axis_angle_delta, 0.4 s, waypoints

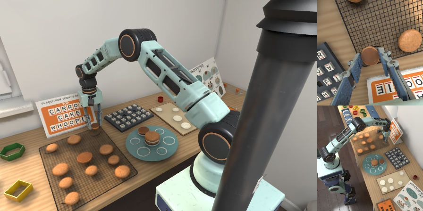R 649 148 81, 1 1 -100, 2 100 1, 40. Base. Camera -157 360 647, 69 -53 -50, -59 -80 3

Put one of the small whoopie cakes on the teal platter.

position: -8.2 -13.4 3.7; rotation: -0.02 0.03 -1.00 8.9; gripper: 3.8
base: 0.0 0.0 0.0
